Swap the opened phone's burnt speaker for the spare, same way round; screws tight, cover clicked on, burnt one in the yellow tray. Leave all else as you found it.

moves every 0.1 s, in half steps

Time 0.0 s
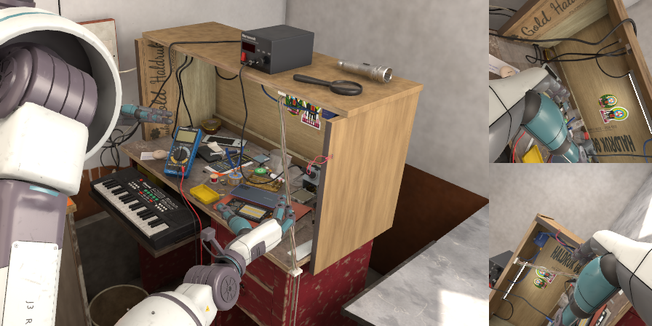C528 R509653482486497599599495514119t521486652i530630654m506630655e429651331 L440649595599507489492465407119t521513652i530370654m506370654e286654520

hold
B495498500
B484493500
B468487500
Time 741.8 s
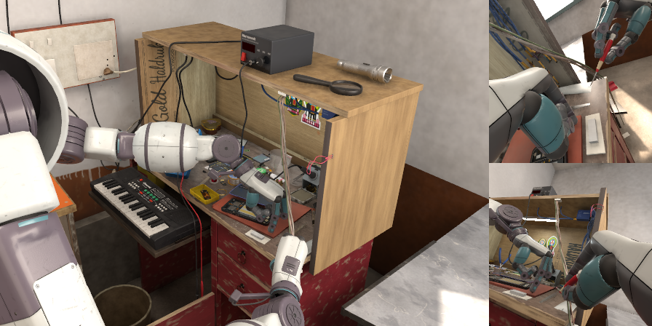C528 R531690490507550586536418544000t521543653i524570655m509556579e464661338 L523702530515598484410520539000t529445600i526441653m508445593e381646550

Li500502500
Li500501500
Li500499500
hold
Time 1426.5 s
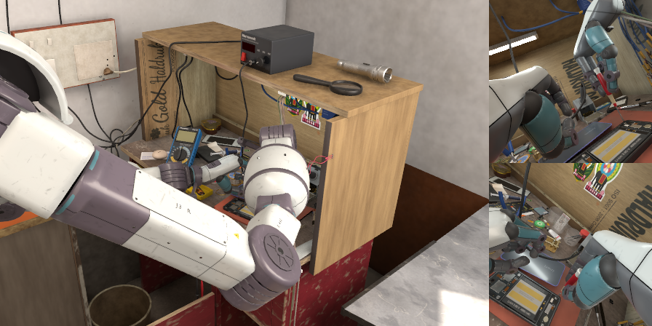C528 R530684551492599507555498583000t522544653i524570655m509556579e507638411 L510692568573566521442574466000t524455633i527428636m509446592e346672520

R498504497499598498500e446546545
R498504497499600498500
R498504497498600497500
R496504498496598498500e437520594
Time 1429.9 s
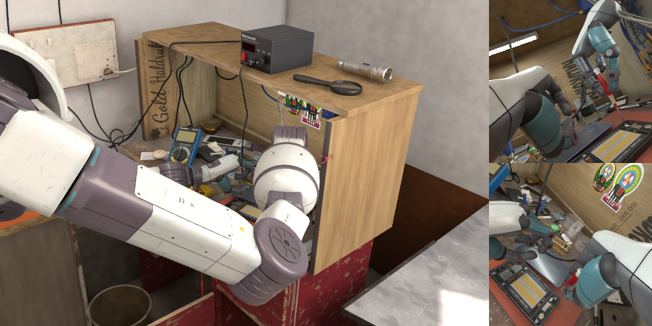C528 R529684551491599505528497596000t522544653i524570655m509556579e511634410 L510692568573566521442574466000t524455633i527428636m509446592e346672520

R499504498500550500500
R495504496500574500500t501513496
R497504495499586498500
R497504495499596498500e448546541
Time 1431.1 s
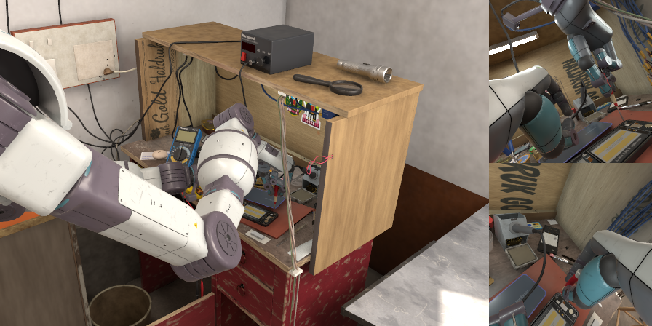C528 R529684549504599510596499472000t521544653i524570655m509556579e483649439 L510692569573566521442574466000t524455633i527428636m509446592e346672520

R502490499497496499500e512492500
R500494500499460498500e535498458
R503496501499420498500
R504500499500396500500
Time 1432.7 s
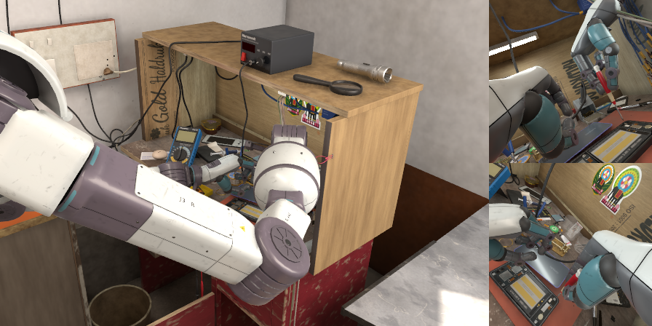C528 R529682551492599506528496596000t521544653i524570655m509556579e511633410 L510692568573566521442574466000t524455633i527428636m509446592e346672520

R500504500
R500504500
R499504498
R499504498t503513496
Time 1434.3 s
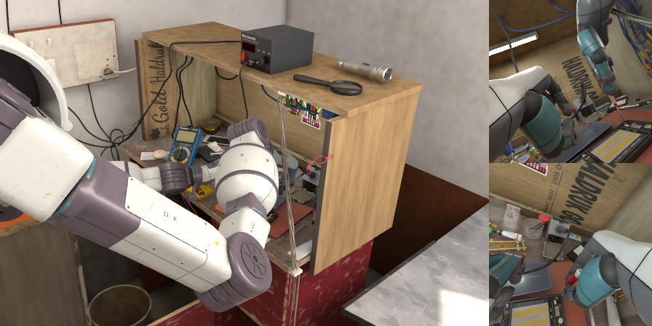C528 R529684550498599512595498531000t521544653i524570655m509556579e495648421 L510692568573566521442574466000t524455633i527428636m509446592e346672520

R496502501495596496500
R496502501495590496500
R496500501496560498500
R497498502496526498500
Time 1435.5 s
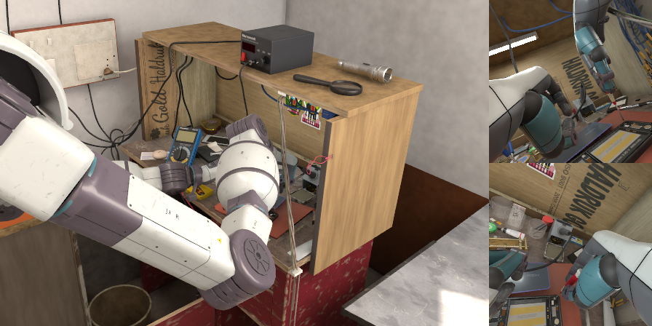C528 R529683550500600508589496545000t521544653i524570655m509556579e500644417 L510692568573566521442574466000t524455633i527428636m509446592e346672520

R502500503505400504500
R504498502503410505500
R504500502503422505500
R506498501503452505500
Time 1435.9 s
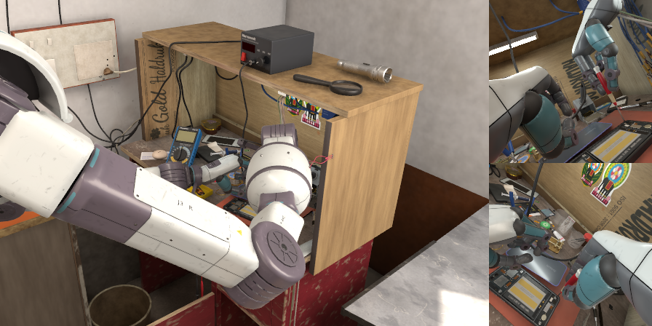C528 R529683551493600505536497593000t521544653i524570655m509556579e510634410 L510692568573566521442574466000t524455633i527428636m509446592e346672520

hold
hold
R500500500502500503500
R500500500
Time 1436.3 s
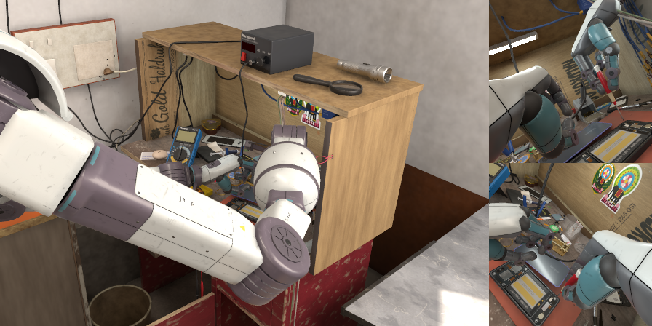C528 R529683551491599506528497596000t521544653i524570655m509556579e511633409 L510692568573566521442574466000t524455633i527428636m509446592e346672520

hold
hold
R501502502
R503504501
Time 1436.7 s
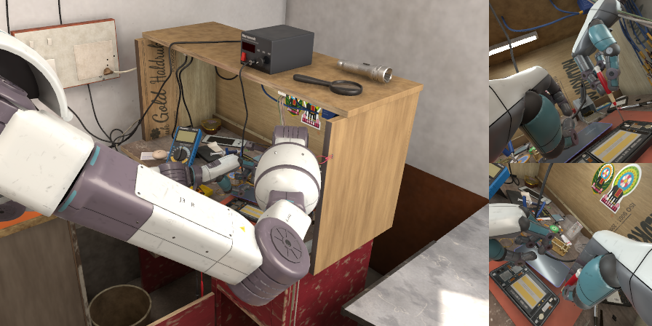C528 R530683551490599507528496596000t521544653i524570655m509556579e511633409 L510692568573566521442574466000t524455633i527428636m509446592e346672520

hold
R500504500
R500506500
R500508500
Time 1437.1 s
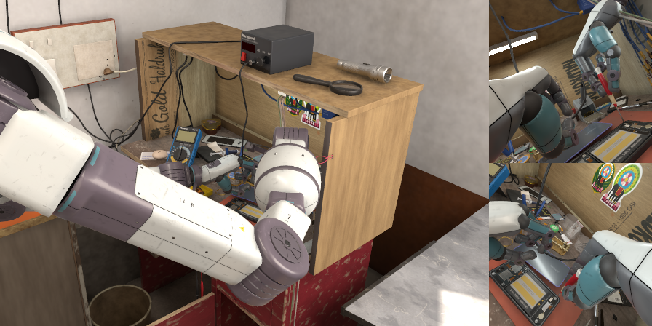C528 R530684551490599507528496596000t521544653i524570655m509556579e511633410 L510692568573566521442574466000t524455633i527428636m509446592e346672520

hold
hold
R499504498500524500500
R498504497499550498500
R493504497499574498500
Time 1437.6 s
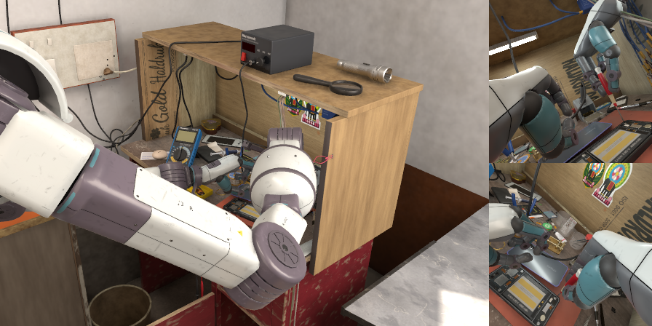C528 R530684550491599508543497590000t521544653i524570655m509556579e509636409 L510692568573566521442574466000t524455633i527428636m509446592e346672520

R493504497499588498500
R494504499499596498500e443552541
R494504499499598498500
R496504501498598497500
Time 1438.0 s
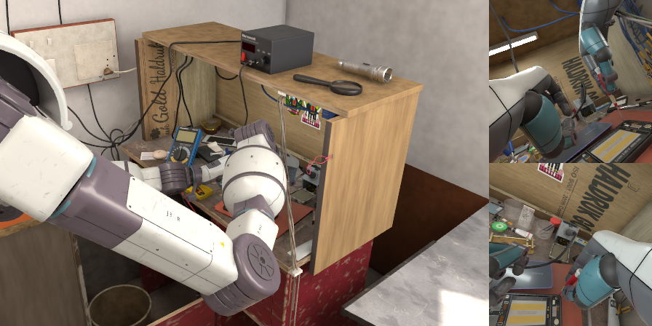C528 R530684550496599511584497554000t521544653i524570655m509556579e498646416 L510692568573566521442574466000t524455633i527428636m509446592e346672520

R494504499498598497500e435522595
R496504501496596498500
R496502501496590498500
R496502501496560498500
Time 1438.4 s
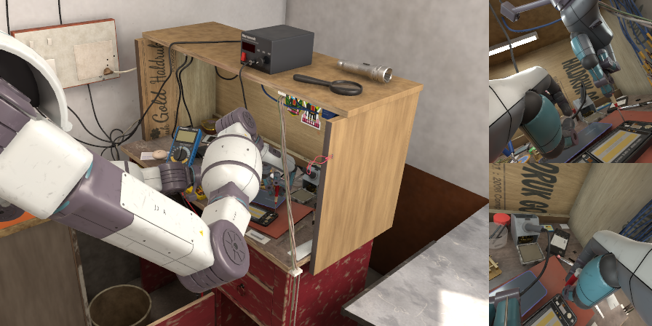C528 R529684549503599512599499483000t521544653i524570655m509556579e486649435 L510692568573566521442574466000t524455633i527428636m509446592e346672520

R496498501495526496500
R502496499
R502492499499496498500
R503492501500462500500e532498458
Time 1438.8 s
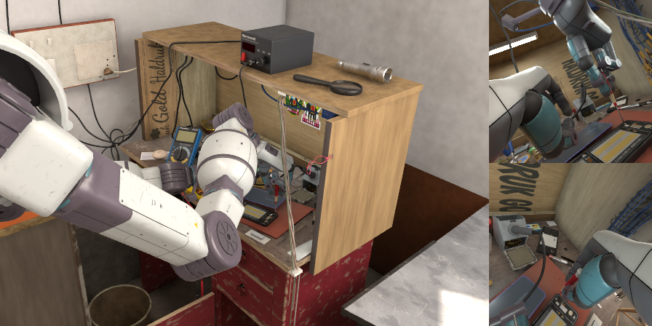C528 R529683549506599509596497473000t521544653i524570655m509556579e484649439 L510692568573566521442574466000t524455633i527428636m509446592e346672520

R501496502500420500500e559496411
R506500498500394500500
R505498497501388502500e573480388
R504500499501390502500
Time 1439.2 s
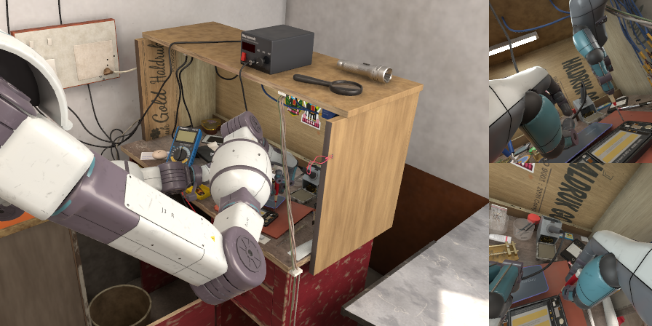C528 R529683550500600509593496536000t521544653i524570655m509556579e496646421 L510692568573566521442574466000t524455633i527428636m509446592e346672520

R504498502504392502500e570454421
R502500503505400504500
R506498501503410505500
R504502502503422505500
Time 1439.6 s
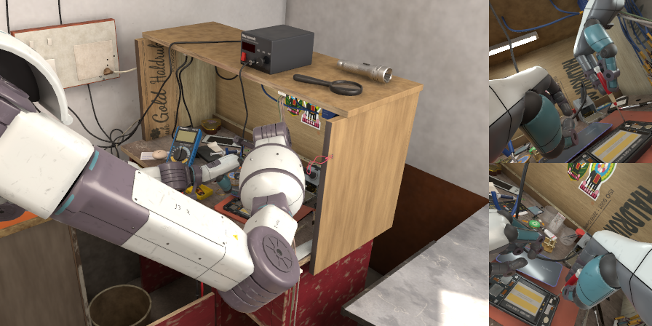C528 R529683550495600507554497584000t521544653i524570655m509556579e508637410 L510692569573566521442574466000t524455633i527428636m509446592e346672520

R504498502503452505500
hold
hold
hold
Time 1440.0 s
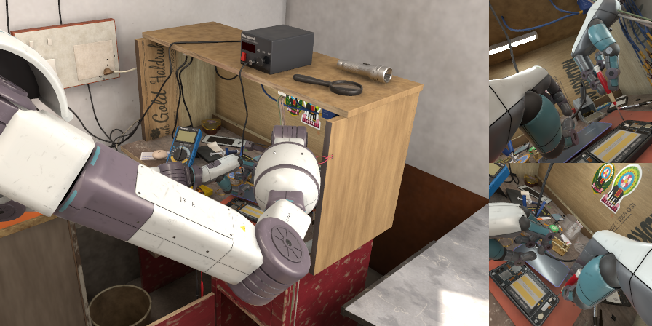C528 R530683551491599506528496596000t521544653i524570655m509556579e511633409 L510692568573566521442574466000t524455633i527428636m509446592e346672520

R502502499501500502500
R500504500
R500504500
R498502501
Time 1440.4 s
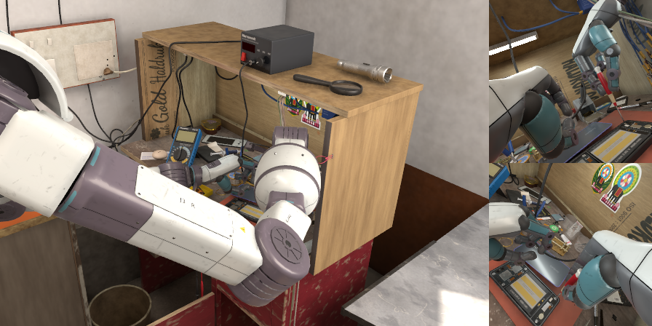C528 R530683551491599507528496596000t521544653i524570655m509556579e511633409 L510692568573566521442574466000t524455633i527428636m509446592e346672520

R500506500
R500508500
hold
R499506498
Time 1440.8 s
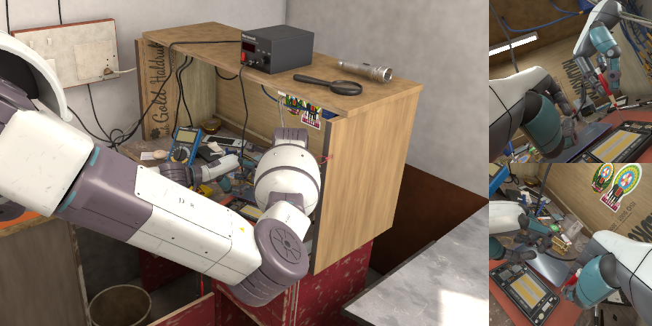C528 R530684551491599507528496596000t521544653i524570655m509556579e511633409 L510692568573566521442574466000t524455633i527428636m509446592e346672520

hold
hold
R499504498500524500500
R498506497500550500500
R493506497499574498500
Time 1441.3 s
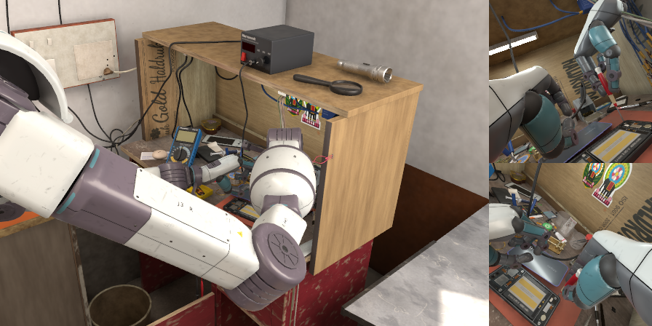C528 R530684551491599508538496592000t521544653i524570655m509556579e509636409 L510692568573566521442574466000t524455633i527428636m509446592e346672520

R493504497499586498500
R494504499499594498500e445550543
R497504499499598498500
R496504501498600497500e436532582
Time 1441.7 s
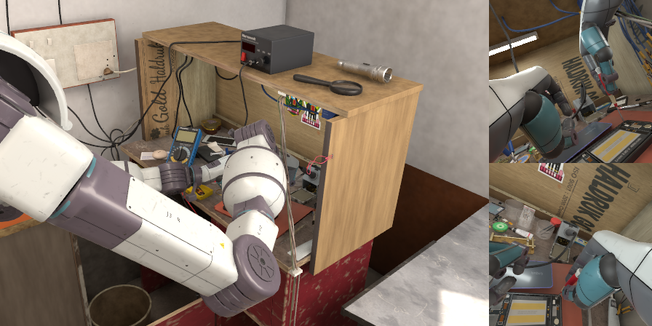C528 R529684550496599512588497547000t521544653i524570655m509556579e498646416 L510692568573566521442574466000t524455633i527428636m509446592e346672520

R493504500496600498500
R493504500496596498500
R493504500496590498500e438500602
R496504501495560496500
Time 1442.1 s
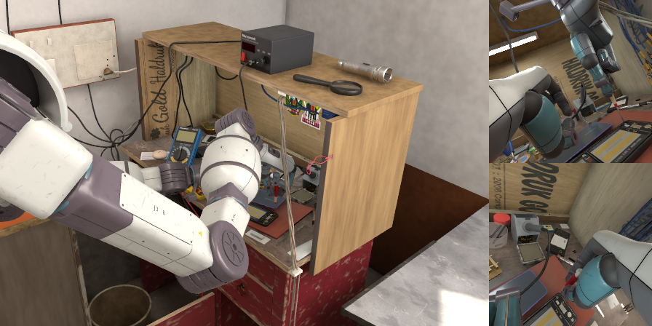C528 R529684549503599512600499490000t521544653i524570655m509556579e485649434 L510692568573566521442574466000t524455633i527428636m509446592e346672520

R498504501495526496500
hold
hold
R500496500
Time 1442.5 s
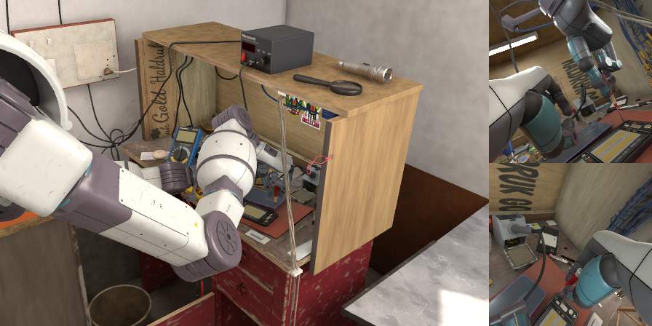C528 R529684549506599509596497472000t521544653i524570655m509556579e483648439 L510692568573566521442574466000t524455633i527428636m509446592e346672520

R498490501500494500500
R501490502500456500500
R506494501500416500500e560498409
R508500497500394500500
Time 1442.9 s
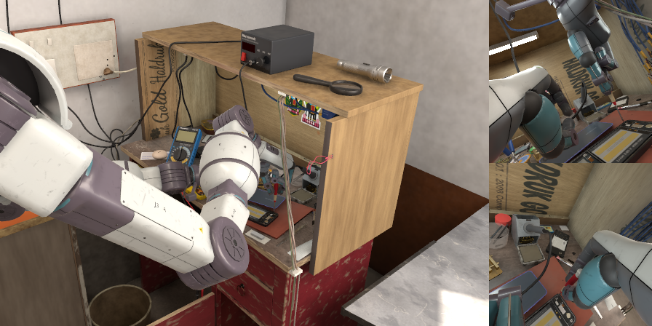C528 R528683550504599510600496500000t521544653i524570655m509556579e489648430 L510692569573566521442574466000t524455633i527428636m509446592e346672520

R506498498503388501500e576476389
R503500501504390502500
R504498502504392502500
R502500503502402503500
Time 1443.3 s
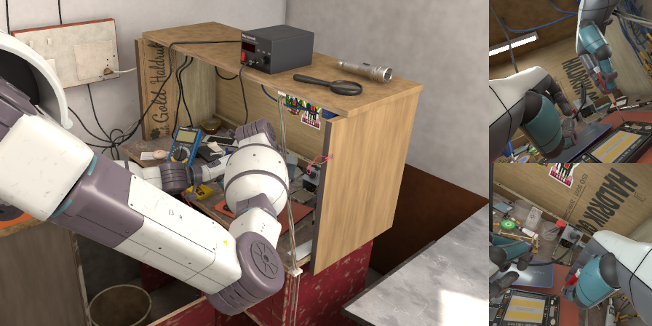C528 R529683550498600509578496562000t521544653i524570655m509556579e503642412 L510692568573566521442574466000t524455633i527428636m509446592e346672520

R507498503503412505500
R504500502503426505500e545450488
R506500501505454504500
hold
